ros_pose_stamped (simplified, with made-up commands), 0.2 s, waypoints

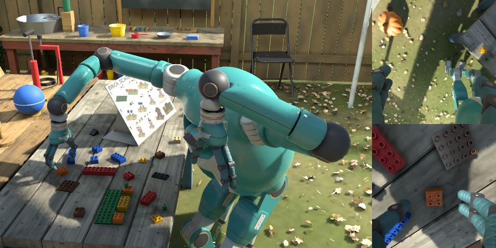R 528 -380 57, 5 1 -100, 96 29 5, 73, tips 0 -45 146, 12 44 147, -12 44 147. L 354 339 326, 0 0 -100, 0 -100 0, 126, tips 0 75 145, 12 -74 147, -12 -74 147. Base. Camera 914 1045 887, -51 -75 -43, -83 56 0
right_pose: {position: {x: 0.5278, y: -0.3803, z: 0.0566}, orientation: {x: 0.597, y: 0.802, z: 0.018, w: 0.016}}
right_gripper: {position: 0.0728}
right_thumb: {thumb_x: 0.0000, thumb_y: -0.0455, thumb_z: 0.1457}
right_index: {index_x: 0.0115, index_y: 0.0443, index_z: 0.1466}
right_middle: {middle_x: -0.0115, middle_y: 0.0445, middle_z: 0.1468}
left_pose: {position: {x: 0.3544, y: 0.3393, z: 0.3255}, orientation: {x: 1.000, y: 0.001, z: 0.000, w: 0.001}}
left_gripper: {position: 0.1261}
left_thumb: {thumb_x: 0.0000, thumb_y: 0.0751, thumb_z: 0.1454}
left_index: {index_x: 0.0115, index_y: -0.0741, index_z: 0.1465}
left_middle: {middle_x: -0.0115, middle_y: -0.0741, middle_z: 0.1465}
base: {forward: 0.0000, left: 0.0000, turn_left: 0.000}

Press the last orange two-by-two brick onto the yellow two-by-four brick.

right_pose: {position: {x: 0.5298, y: -0.3855, z: 0.0386}, orientation: {x: 0.600, y: 0.799, z: 0.017, w: 0.012}}
right_gripper: {position: 0.0497}
right_thumb: {thumb_x: 0.0000, thumb_y: -0.0335, thumb_z: 0.1457}
right_index: {index_x: 0.0115, index_y: 0.0326, index_z: 0.1466}
right_middle: {middle_x: -0.0115, middle_y: 0.0328, middle_z: 0.1468}
left_pose: {position: {x: 0.3547, y: 0.3393, z: 0.3254}, orientation: {x: 1.000, y: 0.001, z: 0.000, w: 0.001}}
base: {forward: -0.0002, left: 0.0001, turn_left: 0.000}
